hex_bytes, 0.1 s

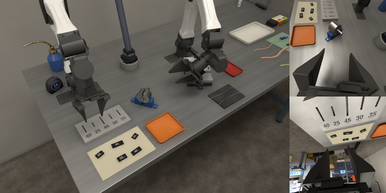R -177 612 521, 27 83 -50, 85 4 52, 56. L 132 626 763, -74 62 -26, -29 6 96, 75. Camera 731, 1 70 71, 100 -1 0

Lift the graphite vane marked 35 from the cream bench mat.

71F8488F27D988C82040C800800800800800800000
